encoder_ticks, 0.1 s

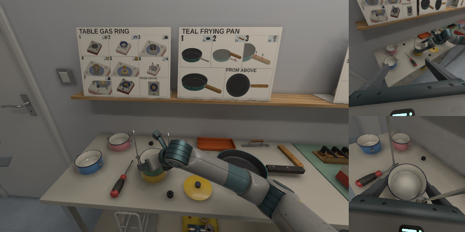R joints 59 10 -66 112 -146 84 42, 615 149 75, 53 47 -71, 66 -75 0, 115. L joints -23 66 79 131 -66 90 8, 374 461 320, 67 -45 -58, -46 -87 15, 128. Torso joints 631. Base. Head 5 28. Camera 144 11 564, 88 8 -47, 9 -100 0
2725,2156,1302,3319,383,3002,2531,115,1791,2803,2942,3534,1292,3072,2142,128,631,0,0,2048,2105,2367

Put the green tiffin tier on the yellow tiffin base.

2724,2155,1301,3317,383,3001,2531,128,1791,2803,2942,3534,1292,3072,2142,128,631,0,0,2048,2106,2368
